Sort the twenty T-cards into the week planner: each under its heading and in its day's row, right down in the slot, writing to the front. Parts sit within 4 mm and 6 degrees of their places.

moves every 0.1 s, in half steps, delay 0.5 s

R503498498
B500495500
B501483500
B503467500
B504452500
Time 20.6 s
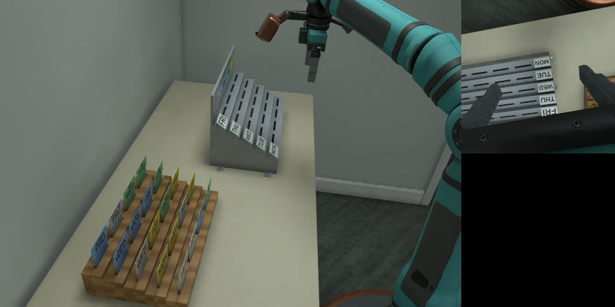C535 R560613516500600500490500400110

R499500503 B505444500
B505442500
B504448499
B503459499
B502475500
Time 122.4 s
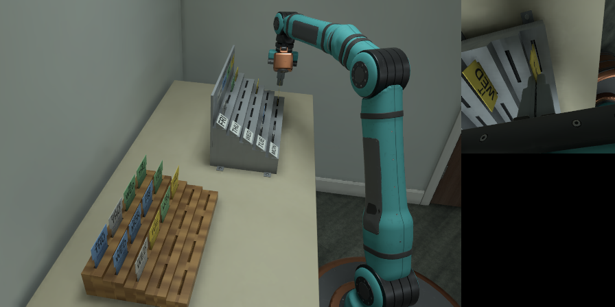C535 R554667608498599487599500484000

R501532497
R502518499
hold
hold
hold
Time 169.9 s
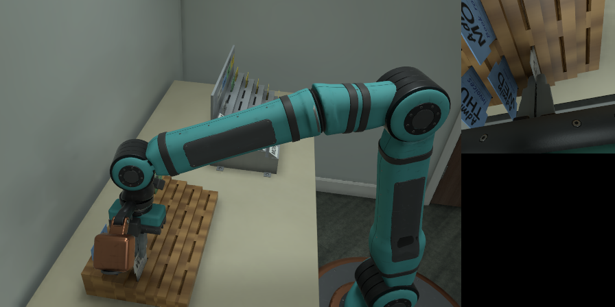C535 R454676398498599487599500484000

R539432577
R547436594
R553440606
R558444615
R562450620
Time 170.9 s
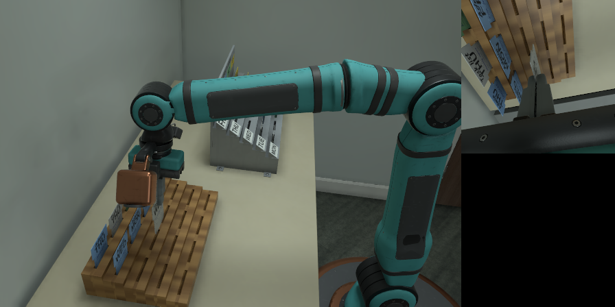C535 R464652419498599487599500485000

R570472629
R568474630
R571478630
R569478632
R569482632
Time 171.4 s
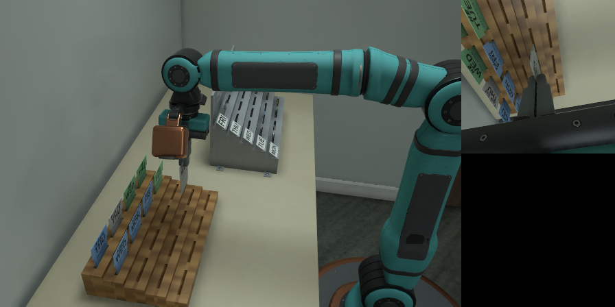C535 R477644445498599487599500485000

R569484632
R569488632
R569492632
R569496632
R568498633
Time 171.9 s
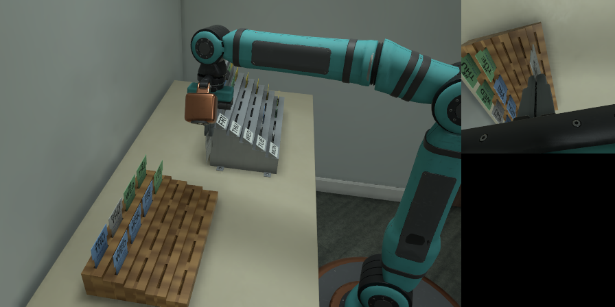C535 R491639472497599487599500485000

R568502633
R566508634
R563518633
R556526630
R549534619
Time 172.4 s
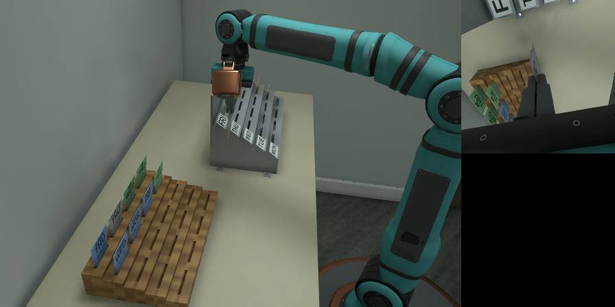C535 R505637498497599487599500485000

R540542605
R525550582
R512556559
R500556529
R493552504
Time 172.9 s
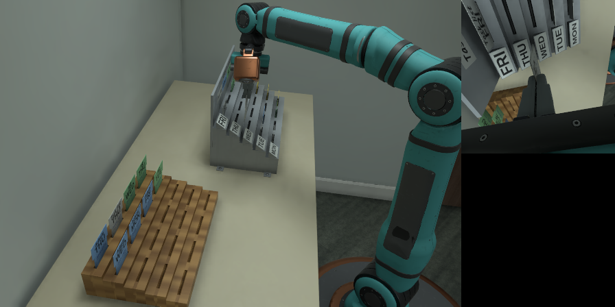C535 R517639526497599487599501485000

R493536493
R497516492500500500500
hold
R501498497
hold
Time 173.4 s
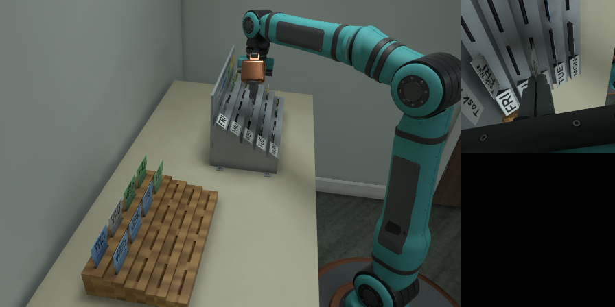C535 R522649542498599487599500485000

hold
hold
hold
R502496496
hold
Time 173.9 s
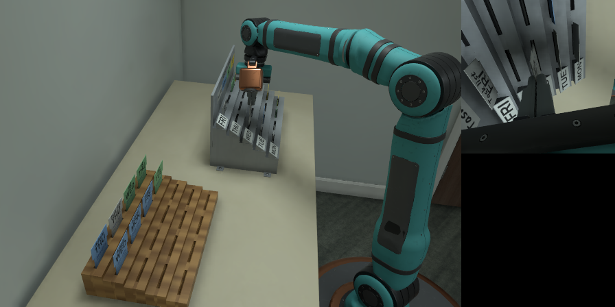C535 R521654542498599487599500484000

hold
R501506497
R501514497
R501522497
R502524499
R502534499
R502546499
R501554497
R501554497
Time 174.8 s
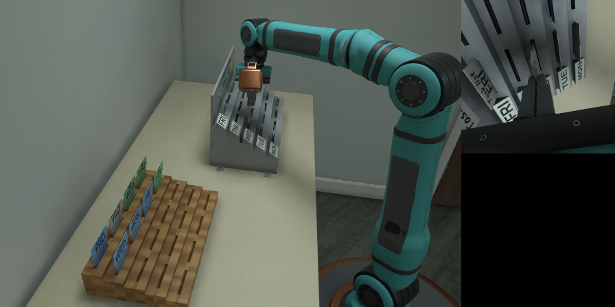C535 R521655541498599487599500484000

R501544497
R502532499
R502518499
hold
hold
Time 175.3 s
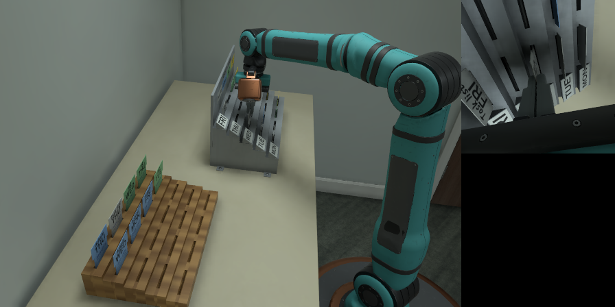C535 R521663541498599487599500484000

hold
R503496498500500500510
R503496498500500500508
hold
R501498497
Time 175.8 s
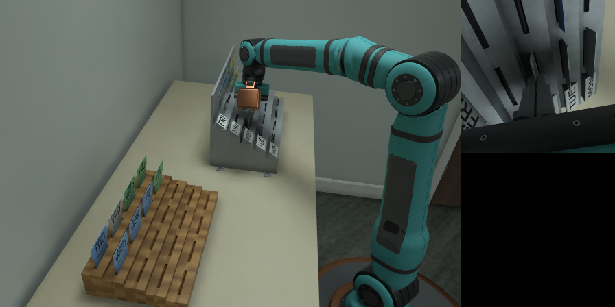C535 R521670541498599487599500484000

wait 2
R502472499
R501448497
R493428478
R485426455
R470430424
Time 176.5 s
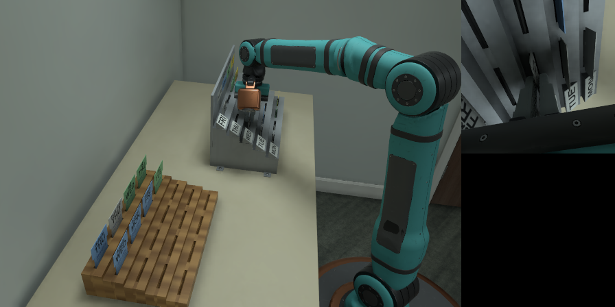C535 R521670541498599487599500484007

R458436403
R446448387
R437456378
R429468377
R422478377
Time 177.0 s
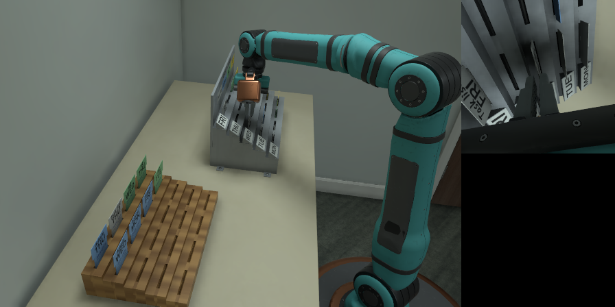C535 R520662539498599487599500485007

R414488379
R409496383498500501518
R402504390
R395510394
R389516400
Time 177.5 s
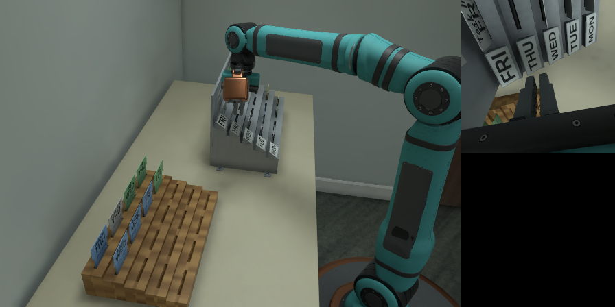C535 R509651517498599487599500484007

R386520405
R384526413
R381532420
R386538428
R395544437
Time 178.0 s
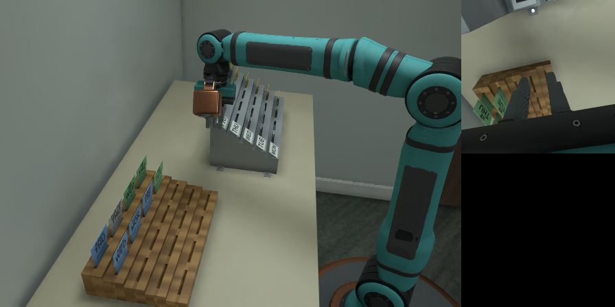C535 R490651494499599487599499484025

R412546450
R433544463
R459530477
R481516489
hold
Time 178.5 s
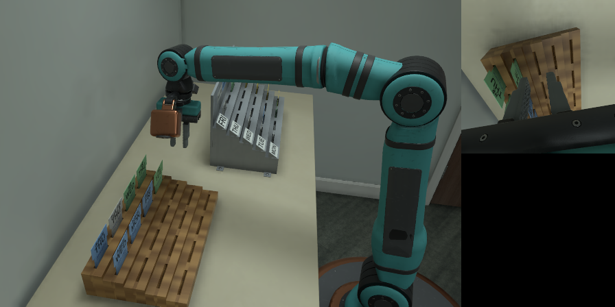C535 R466656477499599487599499484025

hold
hold
hold
hold
R503498501
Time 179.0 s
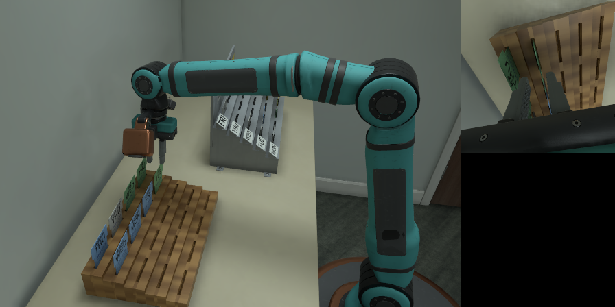C535 R452664469499599487599499484025

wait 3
R504518499
R506538501
R506550501
R503544501
R502528499
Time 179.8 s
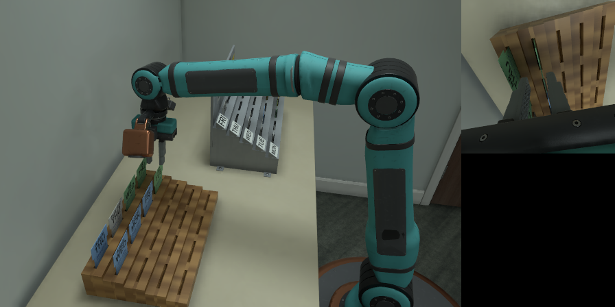C535 R452665470498599487599500484025

hold
hold
R503498498500500500490
hold
R502498499
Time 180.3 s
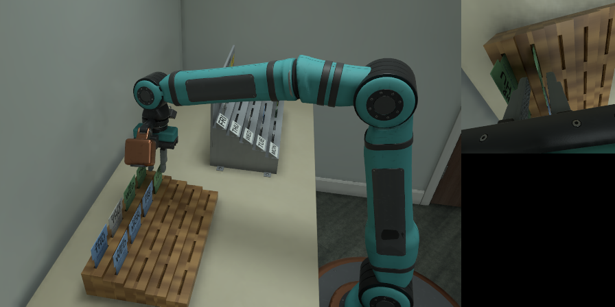C535 R453671470498599487599500484025

hold
R502498499500500500486
hold
hold
hold
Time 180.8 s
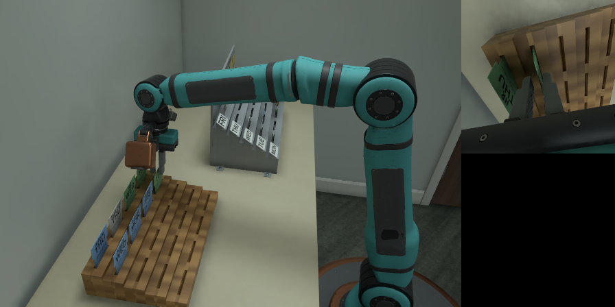C535 R453673470498599487599500484015

R501472497
R503444501
R521416510
R545406525
R571404542
R590408554
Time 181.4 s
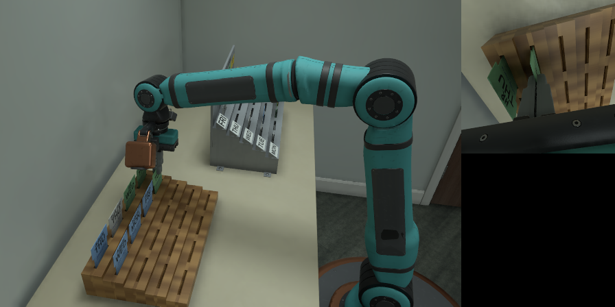C535 R453673470498599487599500484000

R601416563
R607424569
R610430574502500499500
R611436578
R610442584
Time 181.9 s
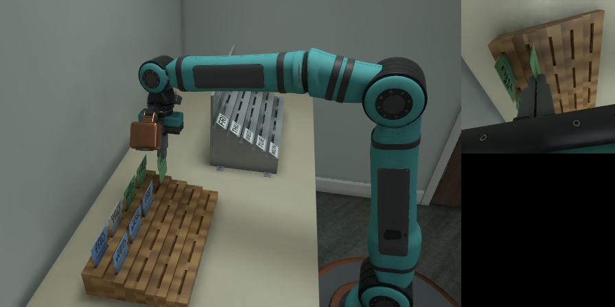C535 R458659473498599486599500484000

R607448590
R604456597
R600462602
R597470609
R593476613
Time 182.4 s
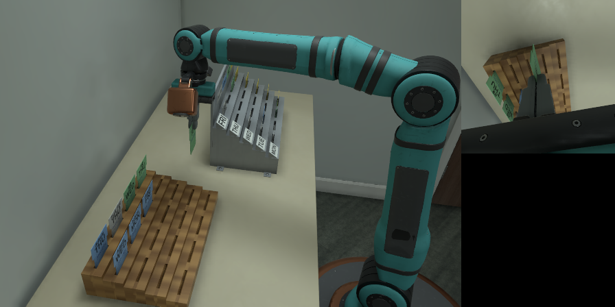C535 R477645486498599486599500485000

R586484621
R581492624
R574496628
R571502630
R566506634
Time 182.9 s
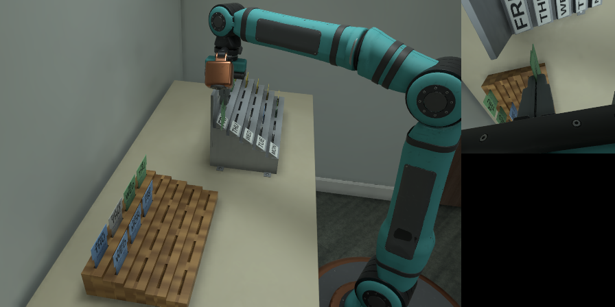C535 R500635507498599486599500485000

R563510636
R558516636
R555522636
R553528635
R550536635
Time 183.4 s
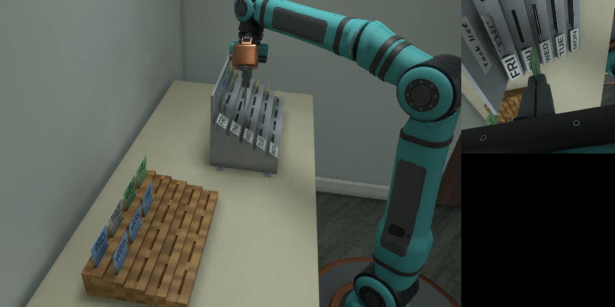C535 R517633533498599486599500485000

R549548630
R547560622
R541572600
R533578576
R523582540
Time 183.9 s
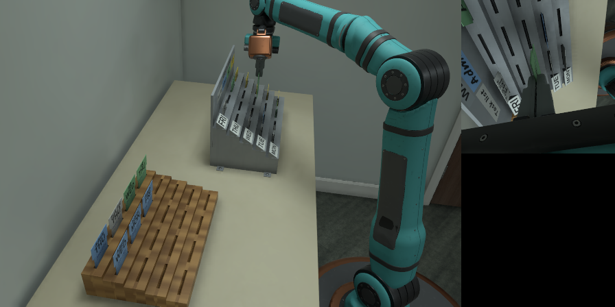C535 R529636561498599486599500485000

R513578513
R506554498
hold
hold
hold
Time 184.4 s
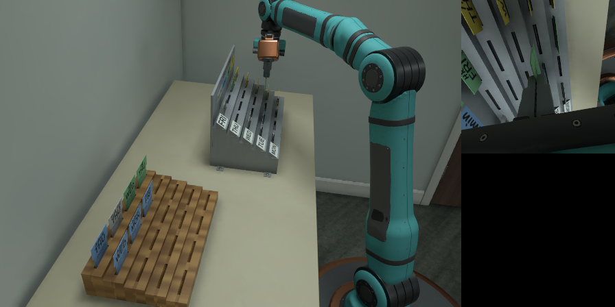C535 R537649584498599486599500485000

hold
R503506498
R503514498
R503522498
R502524499
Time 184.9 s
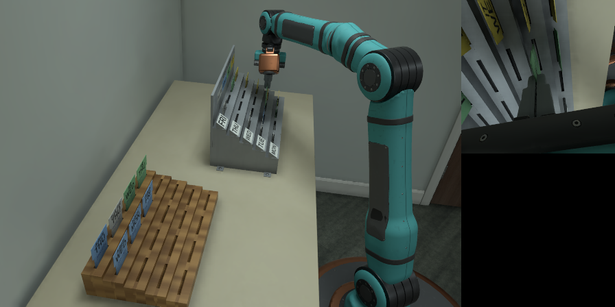C535 R539660586498599487599500485000

R502534499
R502546499
R502554496
R502554499
R502544496
R502532499
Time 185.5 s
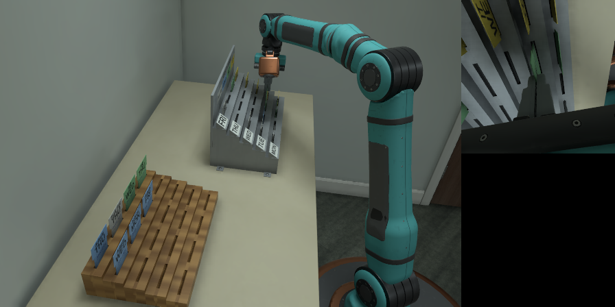C535 R539663586498599487599500484000

hold
R502506499
hold
hold
R501498497500500500510
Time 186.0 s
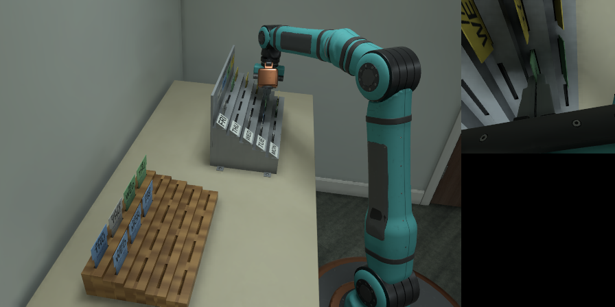C535 R539674586498599487599499484000

R501498497501500502508
hold
hold
hold
hold
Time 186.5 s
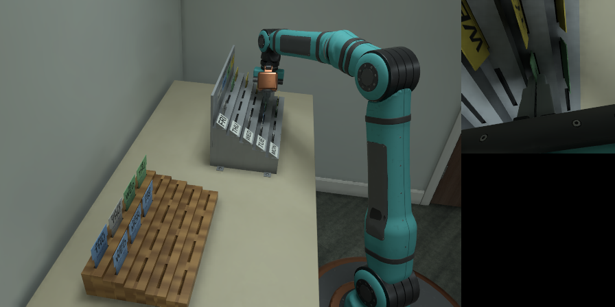C535 R539676586498599487599499484003

R502474499
R502450496
R499428479
R494424458
R487428429
R482432407
